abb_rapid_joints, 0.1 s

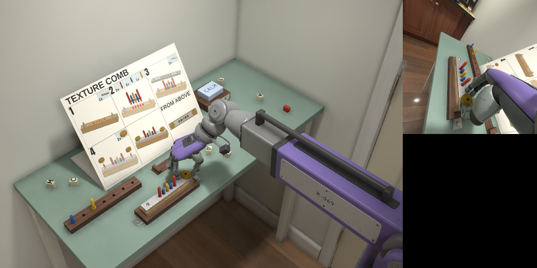R joints 14 86 93 34 -69 -68, 671 -49 61, 0 0 -100, 69 72 0, 29, tips 15 26 122, 24 70 123, 6 69 122, -8 31 74, -18 32 65. Torso joints 664. Base. Camera 115 638 1030, 43 -59 -68, -81 -59 0
MoveAbsJ [14.2,85.8,92.8,34.3,-69.1,-68.3], vmax, fine, tool0;
g_MoveTo 28.9;
Set_thumb [15.1,25.5,121.7];
Set_index [23.9,69.9,123.1];
Set_middle [6.4,69.0,122.5];
Set_ring [-8.1,30.5,74.1];
Set_little [-17.8,31.6,65.3];
Set_torso [664.2];
Set_base [0.0,0.0,0.0];

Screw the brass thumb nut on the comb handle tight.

MoveAbsJ [14.2,85.7,92.6,34.2,-69.0,-68.3], vmax, fine, tool0;
g_MoveTo 26.9;
Set_thumb [15.1,27.2,121.6];
Set_index [23.8,66.9,123.1];
Set_middle [6.4,68.0,122.5];
Set_ring [-9.1,31.4,77.7];
Set_little [-17.8,32.4,71.0];
Set_base [-0.2,-0.1,0.0];
